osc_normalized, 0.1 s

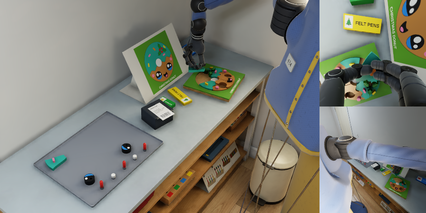R 263 -751 120, 2 -2 -100, 43 -90 3, 0, tips 0 -12 159, 15 5 158, -15 12 161. Camera 852 949 1276, -18 -76 -63, -98 22 1

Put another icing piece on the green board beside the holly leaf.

[-0.095, -0.049, -0.036, -0.004, 0.007, -0.104, 1.00, 0.000, 0.000, 0.000, 0.000, 0.000, 0.000, 0.000, 0.000, 0.000]
